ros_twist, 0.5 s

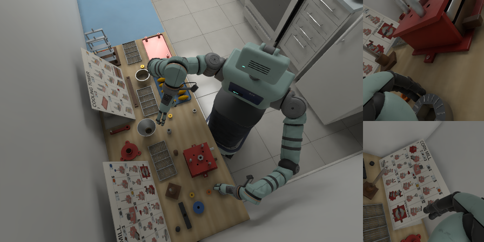R 518 -218 358, 0 0 -100, 100 0 0, 81, tips 13 -10 103, 18 89 104, 3 90 105. L 600 158 15, 0 0 -100, -40 92 0, 71, tips 13 3 104, 18 -81 105, 3 -82 105. Base. Camera 743 21 1047, -31 -24 -92, -55 83 -3

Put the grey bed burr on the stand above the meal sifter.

right_twist: {linear: {x: 0.000, y: 0.000, z: 0.000}, angular: {x: 0.00, y: 0.00, z: 0.00}}
right_gripper: {position: 0.081}
right_thumb: {thumb_x: 0.000, thumb_y: 0.000, thumb_z: 0.000}
right_index: {index_x: 0.000, index_y: 0.000, index_z: 0.000}
right_middle: {middle_x: 0.000, middle_y: 0.000, middle_z: 0.000}
left_twist: {linear: {x: 0.000, y: 0.000, z: 0.000}, angular: {x: 0.00, y: 0.00, z: 0.00}}
left_gripper: {position: 0.052}
left_thumb: {thumb_x: -0.001, thumb_y: -0.018, thumb_z: 0.000}
left_index: {index_x: 0.000, index_y: 0.020, index_z: 0.000}
left_middle: {middle_x: 0.000, middle_y: 0.016, middle_z: 0.000}
cmd_vel: {linear: {x: 0.000, y: 0.000}, angular: {z: 0.000}}
